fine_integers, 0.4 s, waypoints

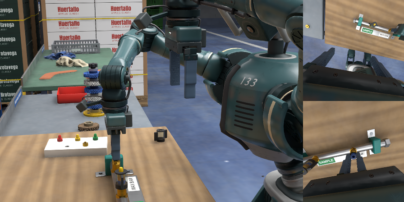R 428 -85 94, 0 -1 -100, -1 -100 1, 17. L 311 167 329, 0 0 -100, 0 -100 0, 110. Base. Camera 520 991 512, -17 -95 -25, -98 18 -1
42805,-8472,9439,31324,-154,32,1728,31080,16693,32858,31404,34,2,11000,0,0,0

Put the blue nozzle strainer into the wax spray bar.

42807,-8471,9265,31328,-146,44,1302,31077,16696,32856,31406,38,-1,11000,-12,-9,0
